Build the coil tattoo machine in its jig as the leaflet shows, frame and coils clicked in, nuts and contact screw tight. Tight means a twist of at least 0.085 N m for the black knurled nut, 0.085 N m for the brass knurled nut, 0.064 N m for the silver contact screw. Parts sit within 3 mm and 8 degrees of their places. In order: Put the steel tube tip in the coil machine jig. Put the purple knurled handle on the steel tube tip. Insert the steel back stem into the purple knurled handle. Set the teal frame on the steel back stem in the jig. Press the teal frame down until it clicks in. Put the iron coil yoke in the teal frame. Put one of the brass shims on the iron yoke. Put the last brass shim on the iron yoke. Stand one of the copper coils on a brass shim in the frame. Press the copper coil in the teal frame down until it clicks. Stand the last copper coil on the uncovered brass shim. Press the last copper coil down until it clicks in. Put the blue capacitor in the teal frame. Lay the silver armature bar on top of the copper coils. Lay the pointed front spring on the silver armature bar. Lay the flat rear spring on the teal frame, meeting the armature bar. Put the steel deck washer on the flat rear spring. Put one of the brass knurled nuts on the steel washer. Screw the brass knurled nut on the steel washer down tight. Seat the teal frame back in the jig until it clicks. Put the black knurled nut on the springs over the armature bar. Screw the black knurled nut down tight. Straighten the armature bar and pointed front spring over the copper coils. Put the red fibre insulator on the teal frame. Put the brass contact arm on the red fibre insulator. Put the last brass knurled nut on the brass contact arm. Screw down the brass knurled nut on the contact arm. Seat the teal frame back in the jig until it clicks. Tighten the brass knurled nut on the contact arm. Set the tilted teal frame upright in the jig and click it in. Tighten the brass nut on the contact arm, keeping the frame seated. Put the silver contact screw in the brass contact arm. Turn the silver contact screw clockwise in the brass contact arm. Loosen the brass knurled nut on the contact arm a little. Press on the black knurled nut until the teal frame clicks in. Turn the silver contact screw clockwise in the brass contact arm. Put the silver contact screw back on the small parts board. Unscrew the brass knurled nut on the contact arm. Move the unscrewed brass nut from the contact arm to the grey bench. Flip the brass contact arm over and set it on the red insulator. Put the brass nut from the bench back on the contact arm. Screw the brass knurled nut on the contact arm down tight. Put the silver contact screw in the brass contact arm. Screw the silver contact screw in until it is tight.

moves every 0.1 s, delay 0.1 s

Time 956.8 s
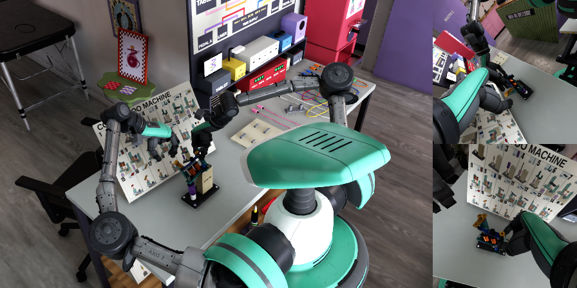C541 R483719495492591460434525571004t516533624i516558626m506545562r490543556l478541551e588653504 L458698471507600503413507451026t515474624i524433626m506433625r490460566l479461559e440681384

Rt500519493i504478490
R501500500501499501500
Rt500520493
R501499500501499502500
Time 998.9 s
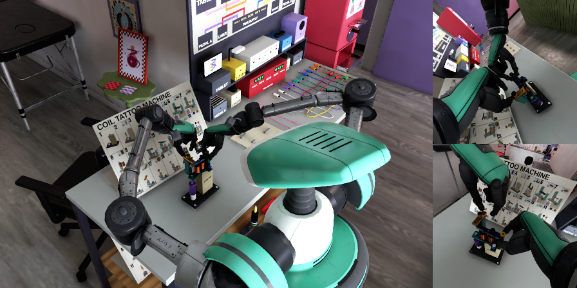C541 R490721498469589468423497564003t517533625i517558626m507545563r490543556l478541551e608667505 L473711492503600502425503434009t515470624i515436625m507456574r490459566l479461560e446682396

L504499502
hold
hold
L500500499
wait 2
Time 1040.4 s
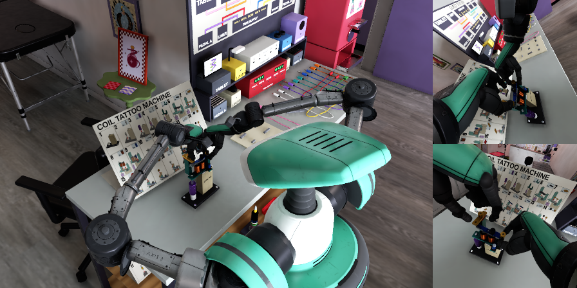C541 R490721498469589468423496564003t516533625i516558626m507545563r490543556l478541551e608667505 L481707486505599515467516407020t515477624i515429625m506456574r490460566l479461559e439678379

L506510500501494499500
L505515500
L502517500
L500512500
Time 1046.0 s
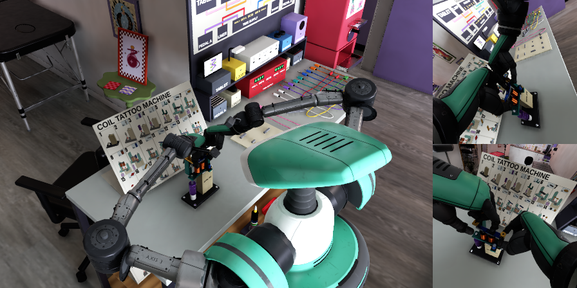C541 R490721498469589468423497564003t516534625i516559626m507545563r490543556l478541551e608667505 L483715485505598518475519405021t515478624i515428626m506456574r490460566l479461559e438681378

L501488501
L501486501i499497500
L500487500i499495501
L500488500i499495500
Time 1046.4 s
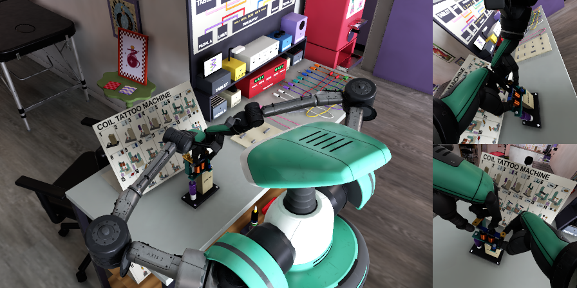C541 R490721498469589468423497564003t516533625i516558626m507545563r490543556l478541551e608667505 L483711486505599516475517405018t515478624i516434625m506456574r490460566l479461559e439679379

L500492500i500497500
hold
hold
L497497500499500500500t500498500i499501500
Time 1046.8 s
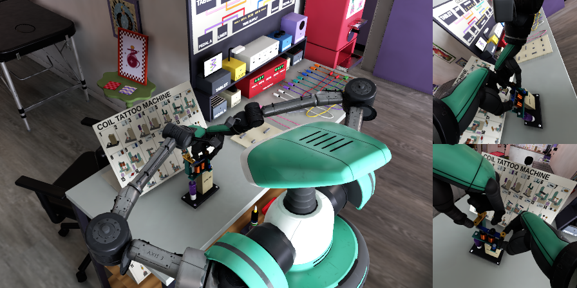C541 R490721498469589468423497564003t516533625i516558626m507545563r490543556l478541551e608667505 L483708486505599516475517405020t515478624i515429625m506456574r490460566l479461559e439678380

L494494500498501501500t500496500i499504500
L491494501497502501500t500496500i500504500
L488497501495502501500t500496500i500504500
L487499502494502502500t500497500i500504500
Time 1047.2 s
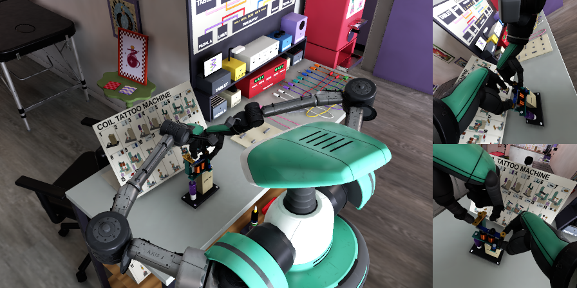C541 R490721498469589468423497564003t516533625i516558626m507545563r490543556l478541551e608667505 L481707486504599514473514405016t515474624i515432625m506456574r490460566l479461559e439677380

L486498502495502502500t501491498i501510498m500500499r500500499
L487498501495502502500t500500501i500501500m500501500r500500501
L488499501496502501500t500494499i501507499r499500500
L493499500497501501500t502483494i503517494m500500497r500499498l500499498
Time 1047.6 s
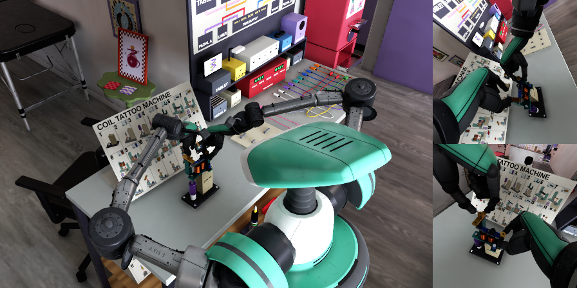C541 R490721498469589468423497564003t516533625i516558626m507545563r490543556l478541551e608667505 L475706487502600506471507405006t515468623i516439624m506456574r490460565l479461559e440676383

Lt500502501i500497501m500499500r500499500l500499500
Lt499507502m500500501r500500501l500500501
Li498488503m500500502
hold
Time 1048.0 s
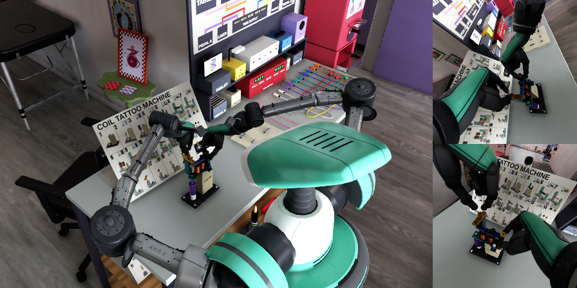C541 R490721498469589468423497564003t516533625i516558626m507545563r490543556l478541551e608667505 L473706487501600503470504405004t515467624i516440625m506456574r490459566l479461559e441676384

L500501500
L500503500
L500506500
L500506500
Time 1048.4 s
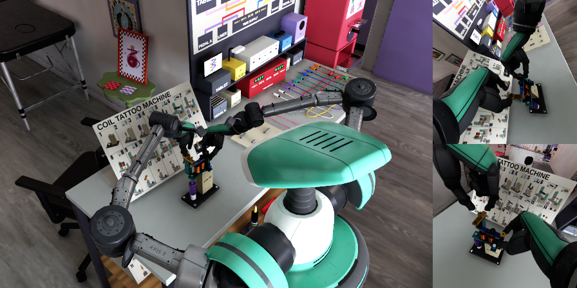C541 R490721498469589468423497564003t516533625i516558626m507545563r490543556l478541551e608667505 L473707487501600504470504405010t515470624i515436625m506456574r490460566l478461560e441676384

L500506500
L500506500e500498500
L500506500
L500506500
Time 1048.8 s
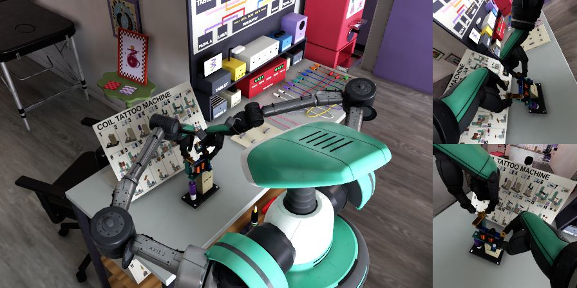C541 R490721498469589468423497564003t516533625i516558626m507545563r490543556l478541551e608667505 L473710487501600503470504405010t515471624i515436625m506456574r490460566l478461560e441677383

L501506499
L501506499
hold
L500501500
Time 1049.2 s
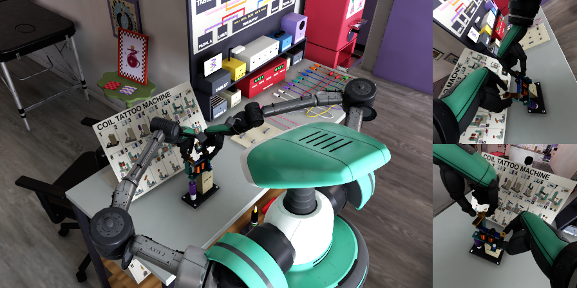C541 R490721498469589468423497564003t516533625i516558626m507545563r490543556l478541551e608667505 L474712487501600504470504405010t515471624i515436625m506456574r490460566l478461560e440678383

hold
hold
Lt500495500i500504500
hold
Lt500495500i500505500
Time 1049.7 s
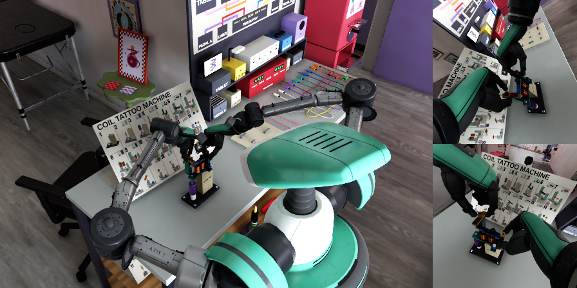C541 R490721498469589468423497564003t516533625i516558626m507545563r490543556l478541551e608667505 L474712487501600504470504405007t515468624i515437625m506456574r490460566l478461560e440678383

Lt501500500i500505500
Li500505500
Lt500498499i500501499
Lt500492498i501504498m500500499r500500499l501500499
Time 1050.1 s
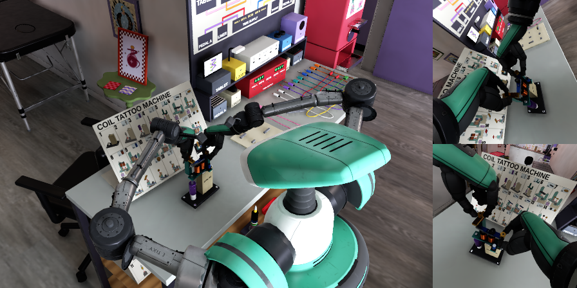C541 R490721498469589468423497564003t516533625i516558626m507545563r490543556l478541551e608667505 L474712487501600504470504405004t515468625i516441626m506456574r490460566l478461560e440678383

L500500499t500488497i501508497m500500497r500500497l501500497
Lt501489497
Lm500500497r500500497l501500497
Lt501491498m500500497r500500497l501500497
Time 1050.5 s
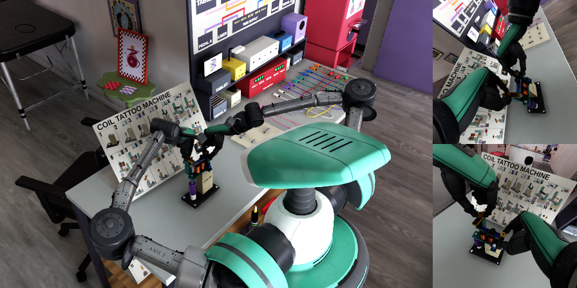C541 R490721498469589468423497564003t516533625i516558626m507545563r490543556l478541551e608667505 L474712487501600504470504405002t515466624i516441625m506456571r490460563l479461557e440678383

Lm500500497
Lm500500497r500500497l500500498
Lt501491497m500500497r500499497l500500498
hold
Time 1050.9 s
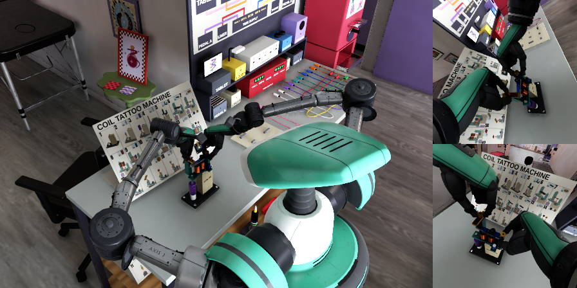C541 R490721498469589468423497564003t516533625i516558626m507545563r490543556l478541551e608667505 L474712487501600504470504405002t515466625i516441625m507456568r490460560l479461554e440678383

Lm500500497r500499497l500499498
hold
Lt501488496i502511496m500500497r500499499l500499499
L500500500t502477491i504522490m500500499r500498500l500499500
Lt504464482i507534481
L500500500t505461479i507537478l500499500
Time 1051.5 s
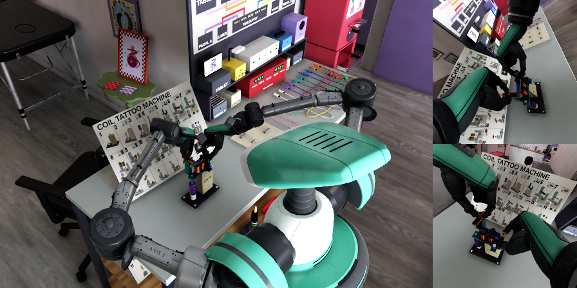C541 R490721498469589468423497564003t516533625i516558626m507545563r490543556l478541551e608667505 L474712487501600503470504405001t515465624i518443625m507456564r490458557l478459552e440678383

Lm500499499r499499499
Ll500499499
Lt506461479i507535479
L498500501500500500500r500500499
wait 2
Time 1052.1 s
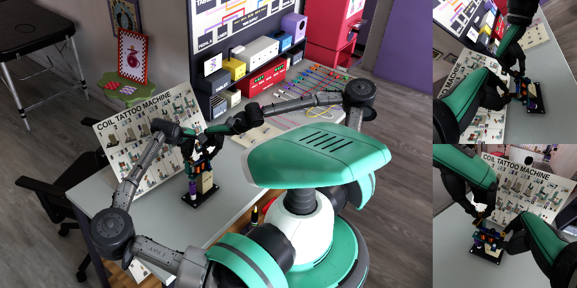C541 R490721498469589468423496564003t516534625i516558626m507545563r490543556l478541551e608667505 L474712487502600503469504405000t515465624i517444625m507455563r490457556l478458551e440678383

L500500500
hold
hold
hold
L500500500
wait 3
Lt506470486i505527486
L498499500t502489497i502510497
L497499501t500501500i500499500
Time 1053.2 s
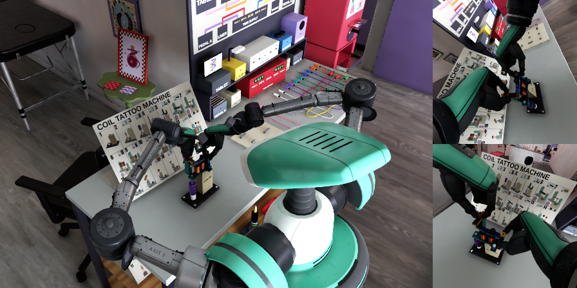C541 R490721498469589468423497564003t516533625i516558626m507545563r490543556l478541551e608667505 L474712486501600503470504405000t514465624i517443625m507455563r490457556l478458551e440678383

hold
Lt499501499i499499499
Lt499501499i499499499
Lt499503500i499497500
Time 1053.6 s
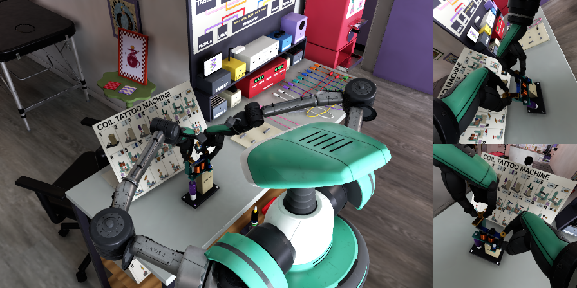C541 R490721498469589468423497564003t516533625i516558626m507545563r490543556l478541551e608667505 L474712487501600503470504405005t515467624i516441625m507455563r490457556l478458551e440678383

Lt500503500i500497500
Lt500503500m500500501r500500501l500500501
Li500499500m500502504r500503503l501502503
Lt501500500m500503505r500503504l501503504
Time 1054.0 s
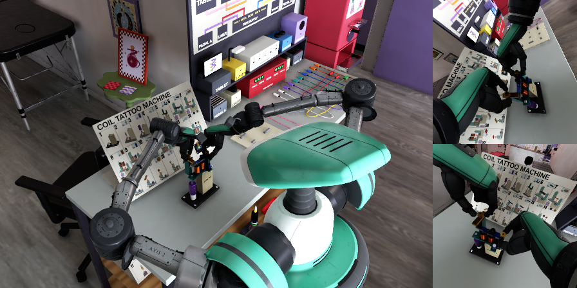C541 R490721498469589468423497564003t516533625i516558626m507545563r490543556l478541551e608667505 L473712487501600503470504405009t514471624i516438625m507455563r490457556l478458551e440678383

Li499499501m500500505r500500504l500501503
Lm500500504r500500503l500500502
Ll500500502
Lt500496501i500505500m499500505r500501505l501501505
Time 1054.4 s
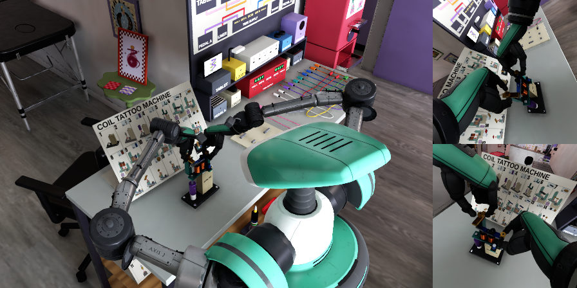C541 R490721498469589468423497564003t516533625i516558626m507545563r490543556l478541551e608667505 L473712487501600503470504405009t515471624i515436626m507457570r490459561l478460555e440678383

Li500506500l501501504
Lt500496500i501506500
Lt500494500i501506500
Lt501495499i501505499
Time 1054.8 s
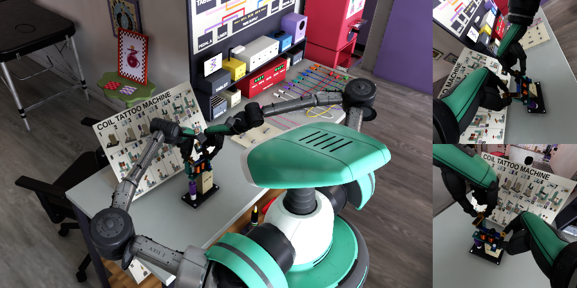C541 R490721498469589468423497564003t516533625i516558626m507545563r490543556l478541551e608667505 L473712487501600503470504405004t515468625i516441626m506457574r490460566l479461560e440678383

Lt501489497i502511496m500500498r500500498l500499498
Lt502483494i503517493m500500497r500500497l501500497
Lt502482493i503518492l501500497
Lt502481493i503519492m500500497r500500497l501500497
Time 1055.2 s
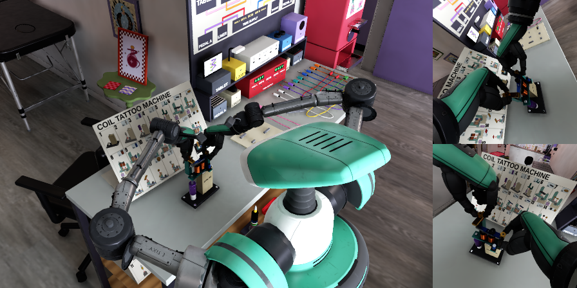C541 R490721498469589467423497564003t516533625i516558626m507545563r490543556l478541551e608667505 L473712487501600503470504405002t515466625i516442626m506456572r490460564l479461557e440678383

Li503519493m500500497r500500497
Lm500500497l500500498
Lm500500497r500500497l500500498
hold
Lm501500497r500499497l500499498
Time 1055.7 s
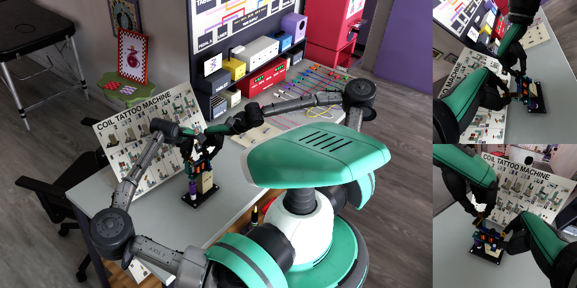C541 R490721498469589468423497564003t516533625i516558626m507545563r490543556l478541551e608667505 L473712487501600503470504405001t515466624i517443626m506456568r490460560l479461554e440678383

hold
Lm500500497l500499498
hold
Lt503482494m500499498r500499499l500499499
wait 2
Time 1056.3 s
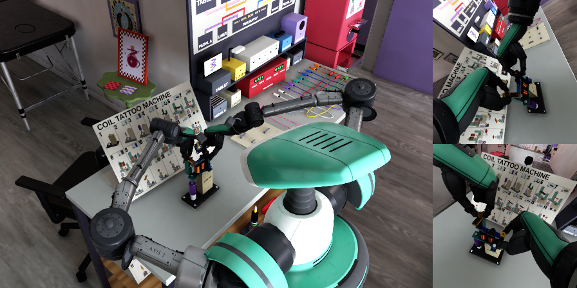C541 R490721498469589468423497564003t516533625i516558626m507545563r490543556l478541551e608667505 L473712487501600503470504405002t515466624i517443626m507455563r490458557l478459551e440678383

Lr499499499l500499500
Lt502486496i501514495
Lt502491498i500509497
Lr500499500
hold
Lt501490497
Lt502484495i503516494m500500501
Lt500498499i500501499m500500502r500501501l500500501
Lt500505500i500495500m500500503r500501502l500501502
Lr500501503
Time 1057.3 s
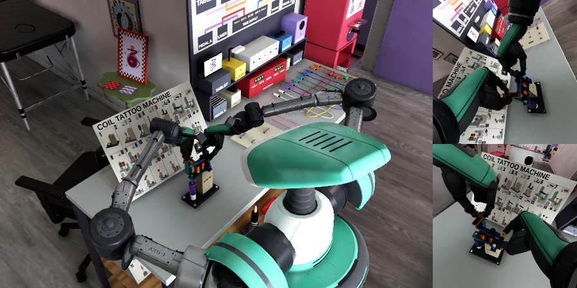C541 R490721498469589468423497564003t516533625i516558626m507545563r490543556l478541551e608667505 L473712487501600503470504405003t516466625i516442626m507455564r490457556l478458551e440678383

Lt501504500m500500502l501501502
Li499499500m500500502r500500502
Ll501500502
Lt501496500i500504500r500500501
Lt501487498i502512498m500500501r500500501l500500501
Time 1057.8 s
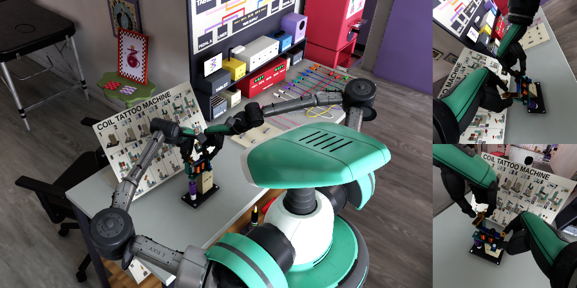C541 R490721498469589468423497564003t516533625i516558626m507545563r490543556l478541551e608667505 L474712487501600503470504405010t516471625i515438626m507455567r490458560l478459554e440678383

Lt501480495i503520494
Lt496481494i503521493m500500501r500500501
Ll500500501
Lt497482494m500500501
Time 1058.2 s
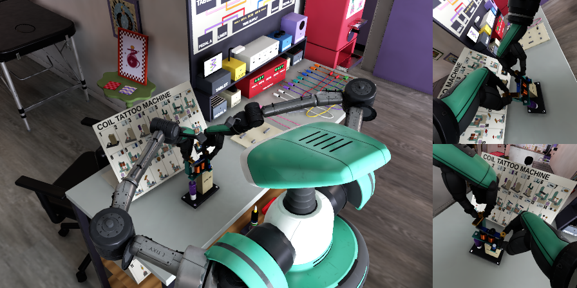C541 R490721498469589468423497564003t516533625i516558626m507545563r490543556l478541551e608667505 L474712487502600503470504405002t516466625i516443626m507455569r490458561l478459555e440678383

Lt498481494i504520492
Lt499480494
Lt499479494
hold
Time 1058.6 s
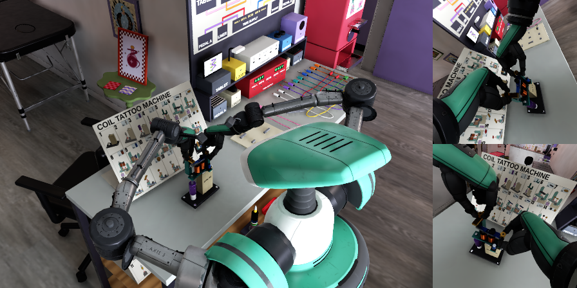C541 R490721498469589468423496564003t516534625i516558626m507545563r490543556l478541551e608667505 L474712487502600503470504405001t515465625i520444626m507455569r490458562l478459556e440678383

Lt500479493i499520491
Li499518492
Lt496500500i500496501
Lt494504500i502483506r500500501
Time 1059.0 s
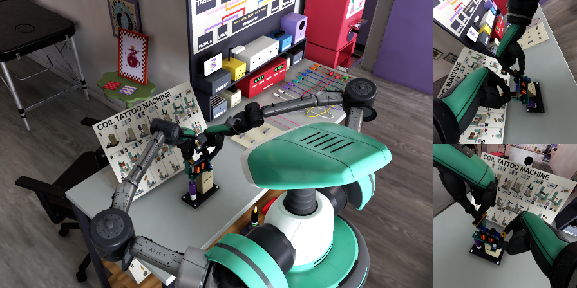C541 R490721498469589468423496564003t515534625i516559626m507545563r490543556l478541551e608667505 L474712486501600503470503405000t514462625i521460620m507455569r490458562l478459556e440678383

Lt493506500i504481506m500500501
Lt496505500i503481506
Lt502505500i501480506
Lt507504500i497480506
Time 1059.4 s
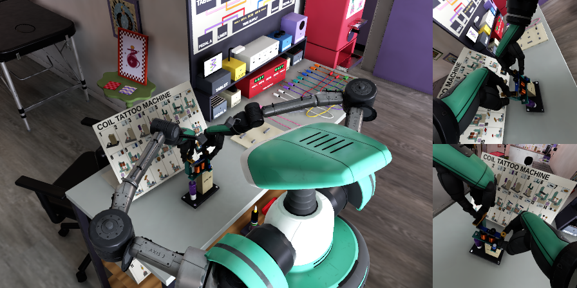C541 R490721498469589468423496564003t515534624i516559626m507545563r490543556l478541551e608667505 L474712485502600503469503405000t507468625i521457620m507455570r490458562l478459556e440678383

Lt509503500i494480506
Lt507499500i495483507
Lt504492498i497489505
Lt502483496i499497503
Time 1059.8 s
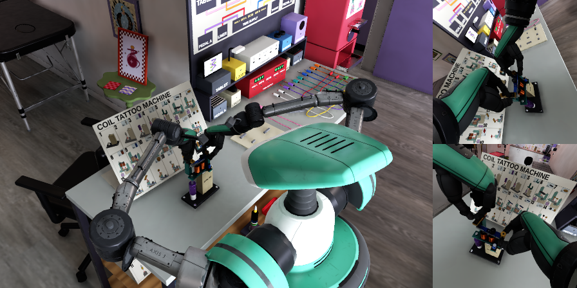C541 R490721498469589468423496564003t515535624i516560626m507545563r490543556l478541551e608667505 L475712485502600503469503405000t516470625i519457620m507455570r490458562l478459556e440678383

Lt501479494i500502501
Lt497481495i500502501
hold
Li500501499
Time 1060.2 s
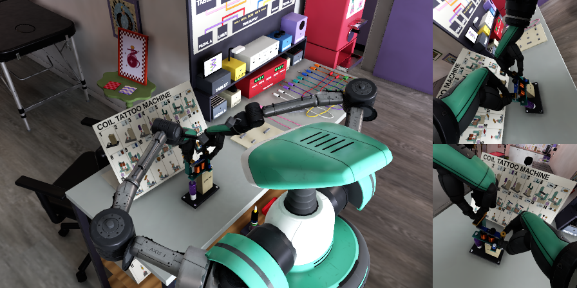C541 R490721498469589468423496564003t516535624i516559626m507545563r490543556l478541551e608667505 L475712486502600503469503405000t513466625i519460620m507455570r490458562l478459556e440678383

Lt500481494
hold
hold
Rt503521492
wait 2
Lt504484495i499498501
Lt503495498i498488504
Lt502504500i497480506
Lt501504500i497479506
Lt501503500
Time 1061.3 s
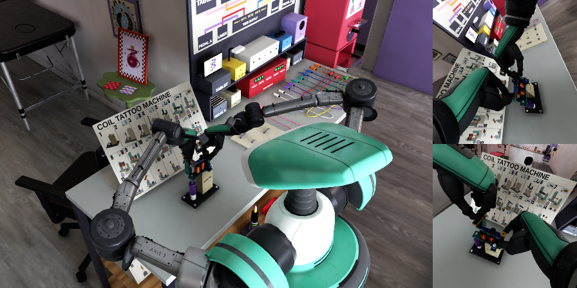C541 R490721498469589468423496564003t516534624i516559626m507545563r490543556l478541551e608667505 L475712485502600503469503405000t515468625i519458620m507455570r490458562l478459556e440678383

hold
hold
Li500499500
Li499494503m500500501r500501501l500501501
Lt499499500i497483506m499501504r500501503l501501503
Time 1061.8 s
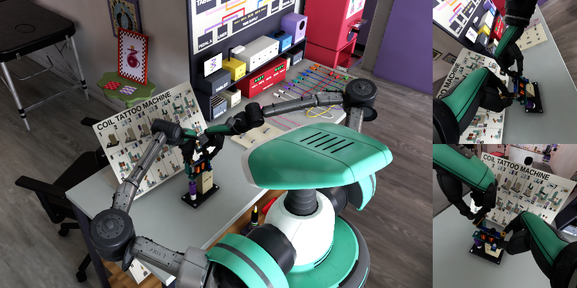C541 R490721498469589468423496564003t516534624i516559626m507545563r490543556l478541551e608667505 L475712485502600503469503405000t515471625i519458619m507455570r490458562l478459556e440678383

Li497480507r500501503l501501503
Li496476508l501501502
Li495474508
Lt500497499i494471508
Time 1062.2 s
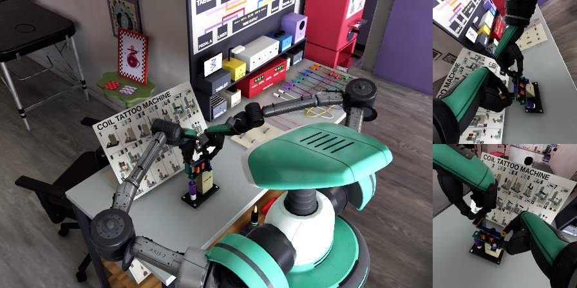C541 R490721498469589468423496564003t516535624i516560626m507545563r490543556l478541551e608667505 L475712485502600503469503405000t515470625i519457619m506456574r490459565l479461559e440678383

L495499505t500496499i493469508
L497498504i493465508
L499498504t500498500i492463508
L500498504i492462507
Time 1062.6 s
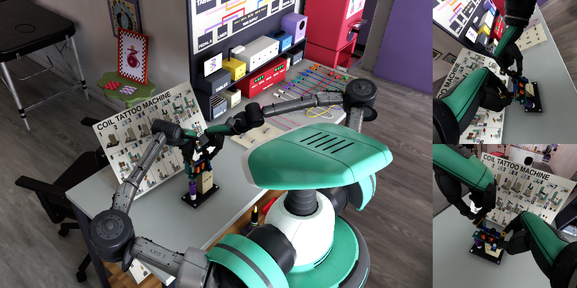C541 R490721498469589468423496564003t516535624i516559626m507545563r490543556l478541551e608667505 L475712485502600503469503405000t515467624i518453620m506456574r490459566l479461559e440678383

L502500502i496482502
L506498497i501513499
L506496496i503521498
L504495497i502518498
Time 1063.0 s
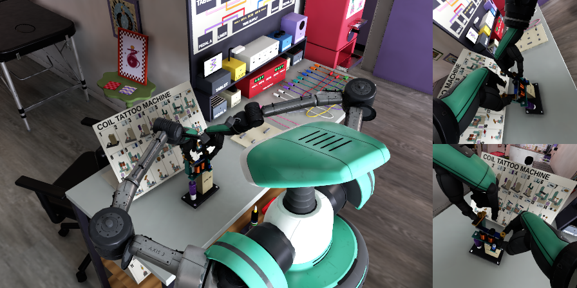C541 R490721498469589467423497564003t516533625i516558626m507545563r490543556l478541551e608667505 L476712486501600503470504405012t515466624i513422628m506456574r490459566l479461559e440677383

L503493499i501509498
L502491499
L501492500
L500496500
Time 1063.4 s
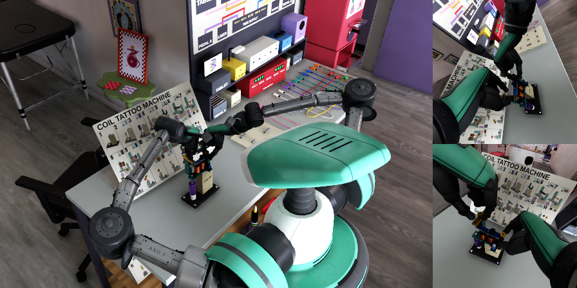C541 R490721498469589467423497564003t516533625i516558626m507545563r490543556l478541551e608667505 L477709485501600503470504405003t515466624i516441625m506456574r490459566l479461559e440676383

hold
hold
L499500500500502500500t500504500i499496500
L498499500500504500500t500505500i499495500
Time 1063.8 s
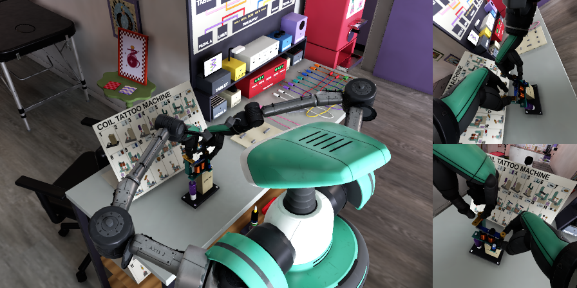C541 R490721498469589468423497564003t516533625i516558626m507545563r490543556l478541551e608667505 L477708485501600503469504405003t515466624i516441625m506456574r490459566l479461559e440676383

L498499500500505500500
L498499500500505500500
L498499500500505500500
L498499501500505500500
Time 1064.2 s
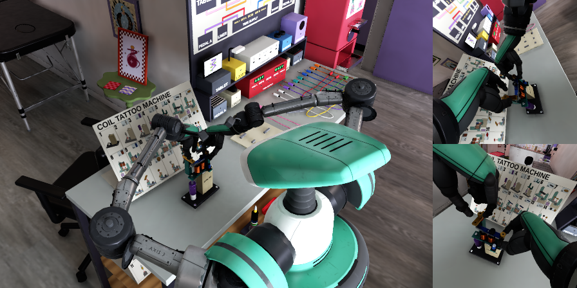C541 R490721498469589468423497564003t516533625i516558626m507545563r490543556l478541551e608667505 L476708485502600503463504407010t515471624i515437625m506456574r490459566l479461559e440677383

L498499501500505500500i500499500
L498499501500504500500
L498499500500504499500
L499499500500505500500
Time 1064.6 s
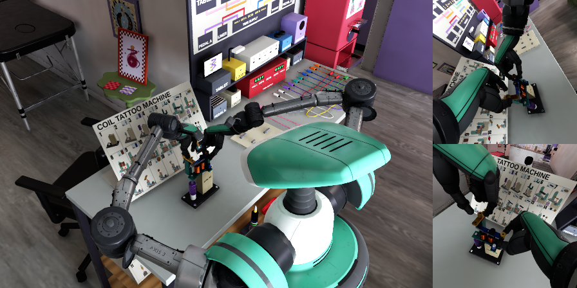C541 R490721498469589468423497564003t516533625i516558626m507545563r490543556l478541551e608667505 L476708486502600503457504410010t515471624i515436625m506456574r490459566l479461559e441678384

L499499500500505500500
L499499501500505500500
L498499501500505500500
L498499501500505500500
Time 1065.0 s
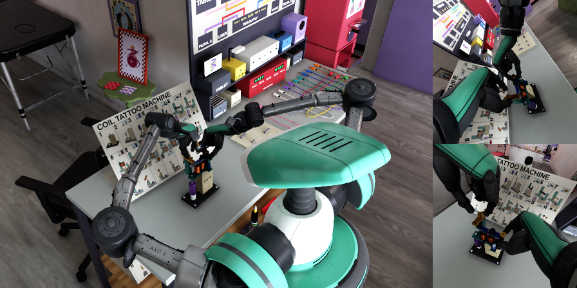C541 R490721498469589468423497564003t516533625i516558626m507545563r490543556l478541551e608667505 L475708486503600503451504413010t515471624i515436625m506456574r490459566l479461559e441679386

L498499500500504500500
L498499500500504500500
L498499500500505500500
L498499500500505500500
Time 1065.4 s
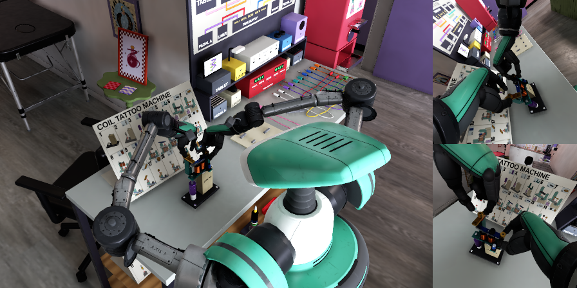C541 R490721498469589468423497564003t516533625i516558626m507545563r490543556l478541551e608667505 L474707486503600503446504416010t515471624i515436625m506456574r490459566l479461559e441680387

L498499501500505500500
L498499501500504500500
hold
hold
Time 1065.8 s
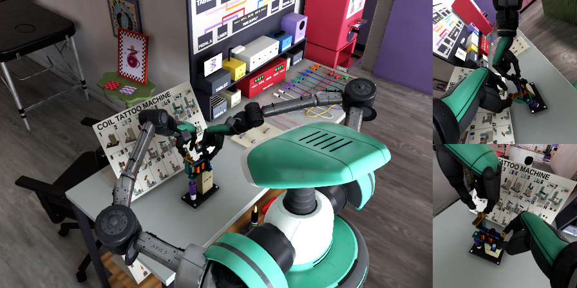C541 R490721498469589468423497564003t516533625i516558626m507545563r490543556l478541551e608667505 L473707487503600502440504420010t515471624i515436625m506456574r490459566l479461559e442681388

hold
L500501499
L501503499501500500500e499498498
L501505499
L500505500
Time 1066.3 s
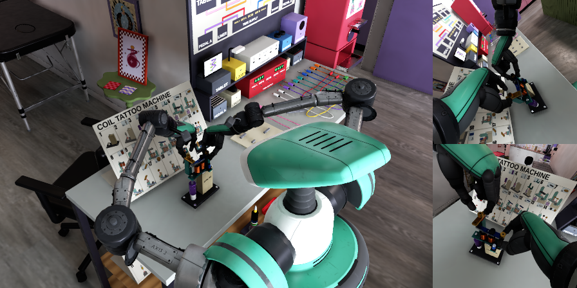C541 R490721498469589467423497564003t516533625i516558626m507545563r490543556l478541551e608667505 L474708487503600503440504420010t515471624i515436625m506456574r490459566l479461559e442681388

L500506500
L500506500
L501506499
L500505499
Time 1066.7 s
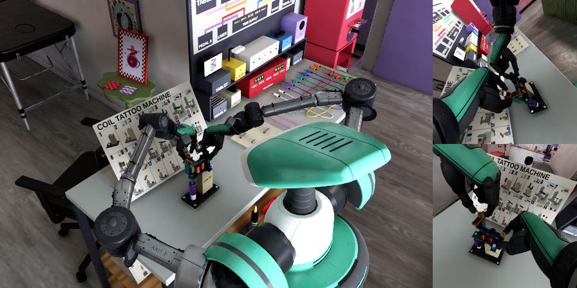C541 R490721498469589467423497564003t516533625i516558626m507545563r490543556l478541551e608667505 L474711487503600503440504420010t515471624i515436625m506456574r490459566l479461559e442682388

L500503499
L500501500
hold
hold
Lt501499500
